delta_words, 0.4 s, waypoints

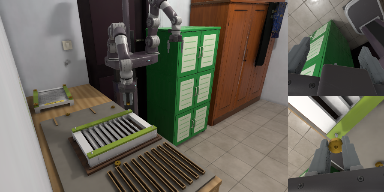R -104 452 961, 0 100 0, -100 0 0, 25. L 244 238 1459, 0 100 0, -99 0 17, 94. Base. Camera 592, -1 39 92, 100 2 0

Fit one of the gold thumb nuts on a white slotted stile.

R left 1 down 14 away 1 tipaway 0 close 25 L right 0 tipaway 0 B499500500
